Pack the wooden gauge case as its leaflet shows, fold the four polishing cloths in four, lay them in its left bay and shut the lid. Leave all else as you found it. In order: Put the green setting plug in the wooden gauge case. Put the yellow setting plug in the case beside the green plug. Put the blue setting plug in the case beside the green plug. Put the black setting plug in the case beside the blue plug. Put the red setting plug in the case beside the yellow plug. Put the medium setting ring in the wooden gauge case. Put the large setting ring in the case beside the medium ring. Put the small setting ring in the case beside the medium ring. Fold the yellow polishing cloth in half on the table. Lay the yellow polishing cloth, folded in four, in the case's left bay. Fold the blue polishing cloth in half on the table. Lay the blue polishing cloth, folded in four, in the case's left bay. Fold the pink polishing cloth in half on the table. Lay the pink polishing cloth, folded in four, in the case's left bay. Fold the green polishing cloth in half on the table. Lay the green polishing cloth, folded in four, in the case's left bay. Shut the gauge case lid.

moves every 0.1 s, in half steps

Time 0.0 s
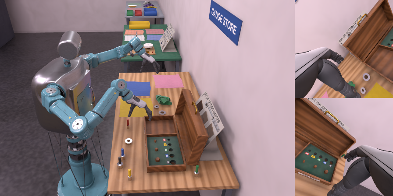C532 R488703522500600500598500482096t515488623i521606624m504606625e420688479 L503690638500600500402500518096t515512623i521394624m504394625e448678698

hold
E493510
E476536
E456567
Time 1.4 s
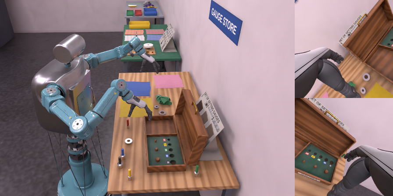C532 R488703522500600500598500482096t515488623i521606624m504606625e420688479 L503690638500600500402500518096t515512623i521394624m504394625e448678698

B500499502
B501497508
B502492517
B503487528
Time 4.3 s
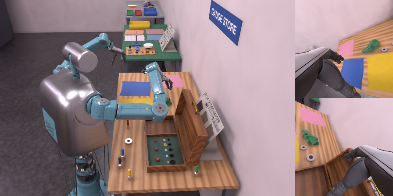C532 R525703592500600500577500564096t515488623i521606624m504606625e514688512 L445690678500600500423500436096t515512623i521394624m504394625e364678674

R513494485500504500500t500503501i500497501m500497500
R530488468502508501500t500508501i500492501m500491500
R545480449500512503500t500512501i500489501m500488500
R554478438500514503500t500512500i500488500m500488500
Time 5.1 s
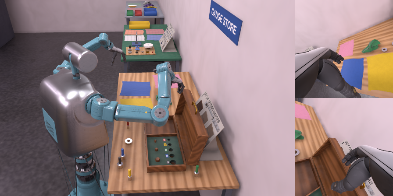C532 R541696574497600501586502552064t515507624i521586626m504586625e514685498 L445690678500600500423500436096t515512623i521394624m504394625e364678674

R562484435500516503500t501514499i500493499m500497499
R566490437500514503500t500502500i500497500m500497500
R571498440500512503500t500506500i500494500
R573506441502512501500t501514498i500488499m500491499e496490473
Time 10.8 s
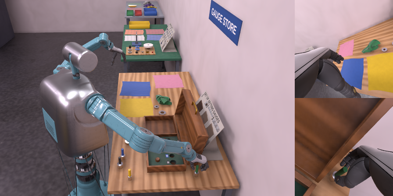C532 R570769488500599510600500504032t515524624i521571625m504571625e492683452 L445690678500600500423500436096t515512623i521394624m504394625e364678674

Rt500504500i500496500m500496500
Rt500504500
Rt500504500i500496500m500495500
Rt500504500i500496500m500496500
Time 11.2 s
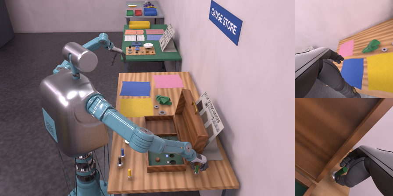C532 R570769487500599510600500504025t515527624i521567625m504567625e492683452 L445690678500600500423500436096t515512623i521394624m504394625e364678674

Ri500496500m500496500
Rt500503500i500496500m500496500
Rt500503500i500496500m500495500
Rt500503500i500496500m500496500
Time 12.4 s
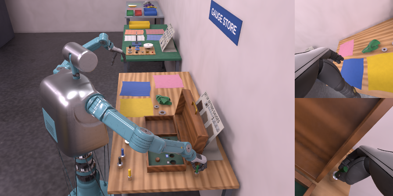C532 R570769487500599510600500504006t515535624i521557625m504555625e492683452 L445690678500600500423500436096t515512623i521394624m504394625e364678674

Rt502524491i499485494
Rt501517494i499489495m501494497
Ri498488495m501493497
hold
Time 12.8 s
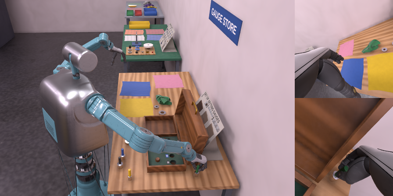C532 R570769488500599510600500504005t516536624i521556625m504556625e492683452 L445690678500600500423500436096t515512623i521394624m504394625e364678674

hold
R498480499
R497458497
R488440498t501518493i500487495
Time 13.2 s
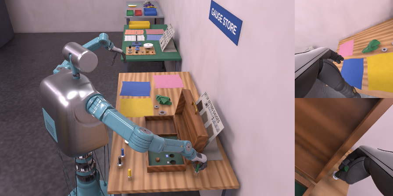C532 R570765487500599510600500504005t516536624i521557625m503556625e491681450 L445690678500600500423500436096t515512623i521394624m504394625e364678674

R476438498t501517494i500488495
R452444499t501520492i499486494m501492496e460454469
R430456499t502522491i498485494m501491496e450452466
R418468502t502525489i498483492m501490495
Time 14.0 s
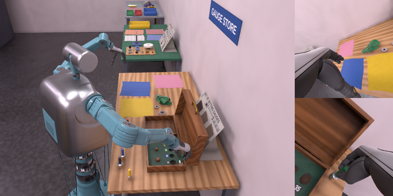C532 R547750490500599510600499504004t515537624i521556625m503556625e476665441 L445690678500600500423500436096t515512623i521394624m504394625e364678674

R460496573
R471498585
R479500587
R488504589
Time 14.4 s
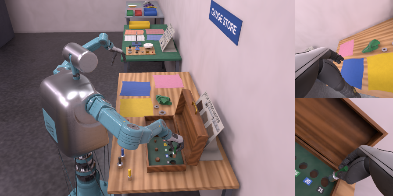C532 R539749508500599510600500504004t515537624i521556625m503556625e482671444 L445690678500600500423500436096t515512623i521394624m504394625e364678674

R495506590
R497510594
R498514592
R499528572
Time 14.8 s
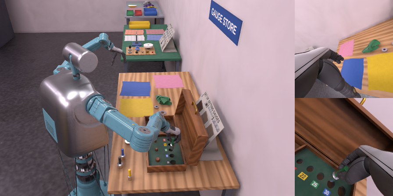C532 R538751528500599510600500504004t515537624i521556625m503556625e494683453 L445690678500600500423500436096t515512623i521394624m504394625e364678674

R500538544
R499540520
R500532506e508506512
R500518500e503498505
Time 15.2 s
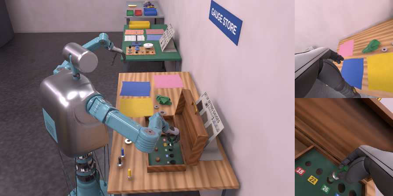C532 R538759534499599510600500504004t515537624i521556625m503556625e498689459 L445690678500600500423500436096t515512623i521394624m504394625e364678674

R500506500
hold
hold
hold
R498500499
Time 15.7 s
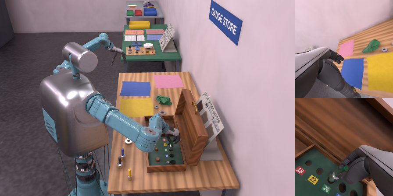C532 R538760534500599510600500504004t515537624i521556625m503556625e498689459 L445690678500600500423500436096t515512623i521394624m504394625e364678674

R497504497
R497508497t502524490m502489495
R498510499
R500512500
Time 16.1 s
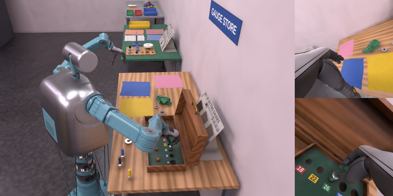C532 R537762533500599510600500504005t515536624i521556625m504556625e498689459 L445690678500600500423500436096t515512623i521394624m504394625e364678674

R500512500
R500510500
R500500500
hold
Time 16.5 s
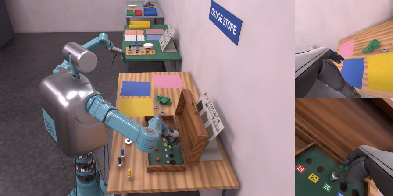C532 R537762533500599510600500504005t515536624i521556625m505556625e498690459 L445690678500600500423500436096t515512623i521394624m504394625e364678674

hold
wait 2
R500500500
hold
R498498499
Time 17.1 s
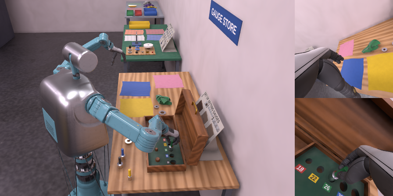C532 R538762533500599510600500504005t515536624i521556625m505556626e498690459 L445690678500600500423500436096t515512623i521394624m504394625e364678674

R498496499502500501500
R500496497
R500498497
R498502499
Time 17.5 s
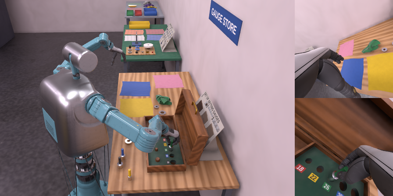C532 R537762533499599511600500504005t515536624i521556625m505556626e498689459 L445690678500600500423500436096t515512623i521394624m504394625e364678674

R498506499i499484493m500488493
R498510499
R498512499
R500512500
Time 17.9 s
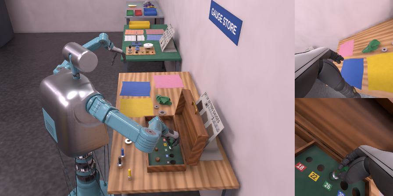C532 R537764533499599511600500504003t515537624i523554624m503556625e498690459 L445690678500600500423500436096t515512623i521394624m504394625e364678674

R500510500
R500510500
R500510500
R499512502
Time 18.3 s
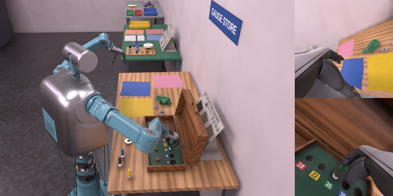C532 R537767533499599511600500504003t515537624i523554624m503556625e498691460 L445690678500600500423500436096t515512623i521394624m504394625e364678674

R500512500
R500512500
R498512499
R500498497
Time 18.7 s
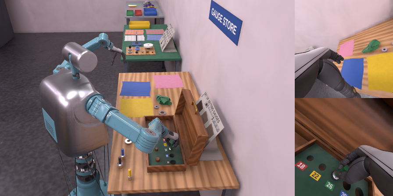C532 R537767533500599511600500504003t516537624i523554624m503556625e498692460 L445690678500600500423500436096t515512623i521394624m504394625e364678674

R500498497
Rm502487493
hold
hold
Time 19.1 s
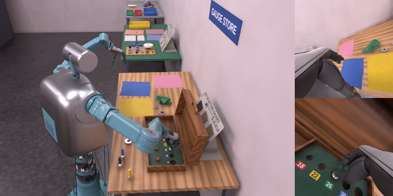C532 R537767533499599511600500504004t516537624i523554624m504556625e498691460 L445690678500600500423500436096t515512623i521394624m504394625e364678674

hold
R500502500t501512496i498493497m500493497
Rt500501500i499500500m500499500
Rt500499500i500501500m500501500
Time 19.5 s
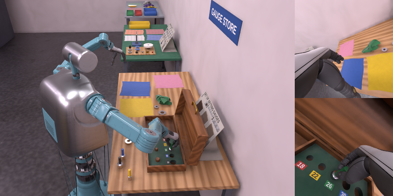C532 R537767533499599511600500504006t516536624i523555625m504557625e498691460 L445690678500600500423500436096t515512623i521394624m504394625e364678674

Rt500499500i500501500m500502500
Rt500498500i501502500m500502500
Rt500498500i500503500m500502500
Rt500491499i500510500m500509499
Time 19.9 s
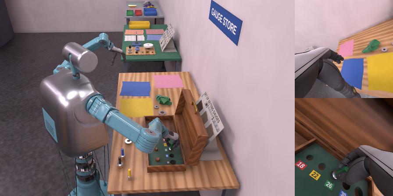C532 R537767533499599511600500504011t515533624i523558625m504560626e498691460 L445690678500600500423500436096t515512623i521394624m504394625e364678674

Rt500487500i499515501m500514500
Rt500489500i499513501m500511500
Ri498508500
hold
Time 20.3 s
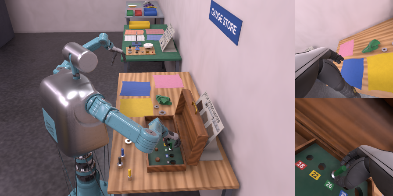C532 R537767533499599511600500504035t515521624i522572625m504572625e498691460 L445690678500600500423500436096t515512623i521394624m504394625e364678674

Ri499501500
R500488500
R499470502
R499458502498498499500t500498500i500502500m500502500
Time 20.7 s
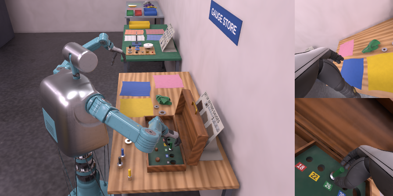C532 R537763533499599511600500504037t515521624i521573625m504572625e498690459 L445690678500600500423500436096t515512623i521394624m504394625e364678674

R499454502496494499500
R496454502496484499500
R494458500494476498500
R492462501494470498500
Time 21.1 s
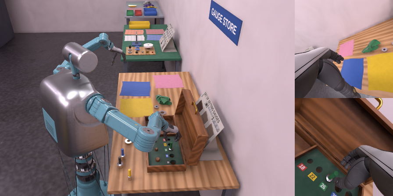C532 R536754533500600507599499517040t515519624i521574625m504574625e496686457 L445690678500600500423500436096t515512623i521394624m504394625e364678674

R490466499493468499500
R490468499493468499500
R492472501491468498500
R493478499494472498500
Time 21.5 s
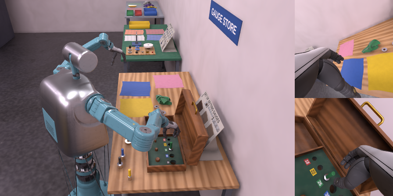C532 R534748533500600501592500539040t515519624i521574625m504574625e494682453 L445690678500600500423500436096t515512623i521394624m504394625e364678674

R494486500496480499500
R497492500497490500500
R500496500500496500500
hold
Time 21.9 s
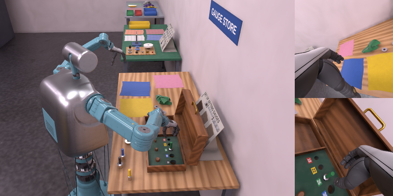C532 R534746533500600500589500546040t515519624i521574625m504574625e493681452 L445690678500600500423500436096t515512623i521394624m504394625e364678674

hold
hold
B500501497
B498502488
B496504475
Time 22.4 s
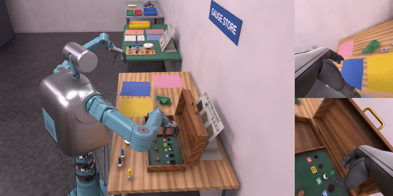C532 R533746531500600500590500544040t515519624i521574625m504574625e491681451 L447690678500600500422500437096t515512623i521394624m504394625e366678675

R498500499 B494506462
B493509451
B492511442
B491512435
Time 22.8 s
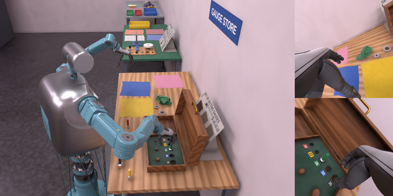C532 R525746511500600500595500531040t515519624i521575625m504574625e472681439 L461690669500600500414500449096t515512623i521394624m504394625e380678678

B490512430
B489513427
B489513426
B490513428
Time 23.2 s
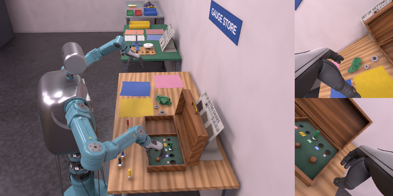C532 R510746488500600500599500512040t515519624i521575625m504574625e439681425 L477690655500600500406500467096t515512623i521394624m504394625e403678679

B491512432
B491511439
B492509448
B494507459
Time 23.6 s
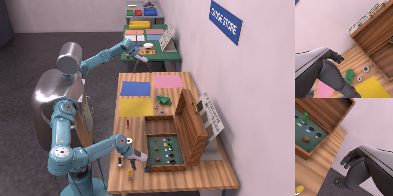C532 R488746465500600500600500490040t515519624i521574625m504574625e409681420 L492690636500600500401500488096t515512623i521394624m504394625e422678676

B496505471
B498503483
hold
hold
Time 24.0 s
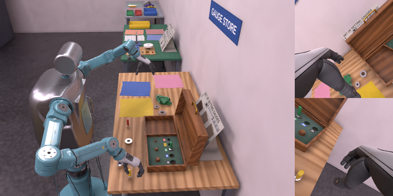C532 R481746460500600500599500484040t515519624i521574625m504574625e400681419 L496690630500600500400500494096t515512623i521394624m504394625e428678674

hold
hold
hold
R495504510500492500500t500501500m500499500
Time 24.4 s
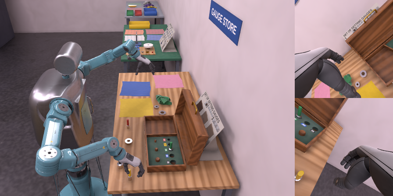C532 R481746460500600500599500485040t515519624i521575625m504574625e400681419 L496690630500600500400500494096t515512623i521394624m504394625e428678674

R493508522500484500500t500505500i500497500m500498500
R488512533500474500500t500502500i500498500
R485514543500468500500t500504500i500497500
R483516547500466500500t500499500i500499500
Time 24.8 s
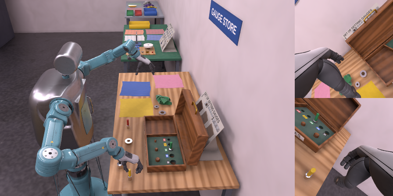C532 R478749468500600500600500505035t515523624i521572625m504572625e401681419 L496690630500600500400500494096t515512623i521394624m504394625e428678674

R483518547500466500500
R483518545500466500500i500501500
R485520545500466500500
R485526541502468502500
